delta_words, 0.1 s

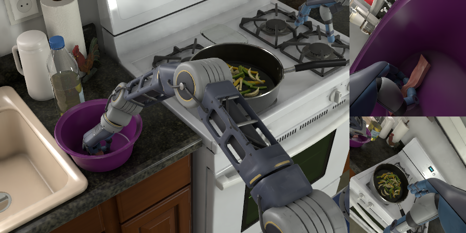R 318 634 1024, 0 100 0, -59 0 80, 81, tips 13 -10 103, 18 89 104, 3 90 105, -11 90 102. L -252 1018 1002, 0 100 0, 97 0 26, 2, tips 14 -27 89, 16 -46 90, 6 -37 54, -9 -35 49. Camera 1932, -2 66 75, 100 3 0

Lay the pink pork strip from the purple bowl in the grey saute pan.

R right 0 L right 1 up 7 near 1 tipaway 0 close 2t500495499i501505499m500500499r500500499
